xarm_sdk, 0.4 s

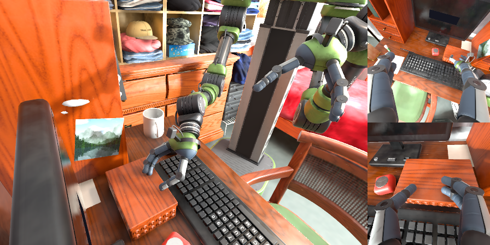R 864 8 88, 81 -14 -56, -17 -99 1, 50, tips 0 -34 146, 12 33 147, -12 33 147. L 697 232 352, 79 -5 -62, -6 -100 0, 126, tips 0 75 145, 12 -74 147, -12 -74 147. Camera 1116 263 510, -68 -48 -56, -62 79 7
right.set_servo_cartesian([864.2, 7.8, 88.5, 179.3, -55.6, -9.0])
right.set_gripper_position(336)
right.move_thumb(0.0, -33.9, 145.7)
right.move_index(11.5, 33.0, 147.0)
right.move_middle(-11.5, 33.1, 146.5)
left.set_servo_cartesian([696.6, 231.6, 352.5, -180.0, -51.9, -3.7])
left.set_gripper_position(850)
left.move_thumb(0.0, 75.2, 145.4)
left.move_index(11.5, -74.1, 146.5)
left.move_middle(-11.5, -74.1, 146.5)

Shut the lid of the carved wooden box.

right.set_servo_cartesian([858.1, 9.2, 104.1, 179.6, -55.3, -9.2])
right.set_gripper_position(337)
right.move_thumb(0.0, -34.2, 145.8)
right.move_index(11.5, 33.3, 147.0)
right.move_middle(-11.5, 32.7, 147.0)
left.set_servo_cartesian([697.1, 231.6, 352.0, -179.9, -51.9, -3.7])
